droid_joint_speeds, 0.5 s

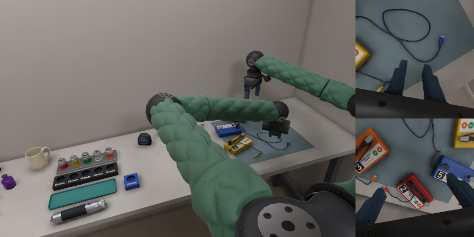R joints 69 28 -57 68 64 -103 -1, 979 -242 190, -2 0 -100, -54 84 2, 102. L joints 87 10 -107 97 61 -56 -124, 744 -238 101, 33 -30 -90, -66 -75 0, 26. Torso joints 732. Camera -66 406 845, 82 -18 -54, -26 -96 -8

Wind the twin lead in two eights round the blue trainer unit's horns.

[-0.05, 0.07, 0.05, 0.01, -0.12, 0.16, 0.28, 0.07, -0.06, -0.18, -0.02, -0.15, -0.07, 0.15, -0.11, 0.76, 0.000]
